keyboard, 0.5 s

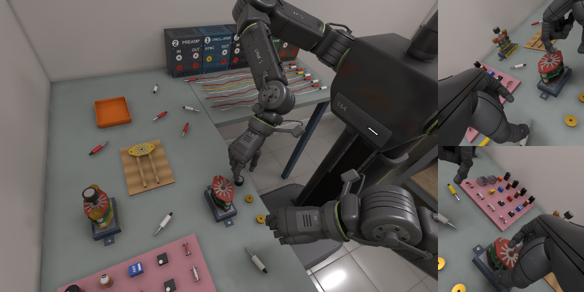R 110 466 341, 8 99 -10, -77 0 -64, 24, tips 13 14 105, 13 65 105, 6 37 63, -8 34 55, -18 33 50. L 176 451 202, 0 97 24, 100 0 -1, 24, tips 13 -14 104, 12 -65 106, 5 -36 62, -8 -34 55, -18 -33 50. Base. Camera 619, 7 73 68, 100 -9 0

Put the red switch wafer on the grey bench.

R> a41 r3 s8 i5 e12 j3 L> d1 r1 s2 x1
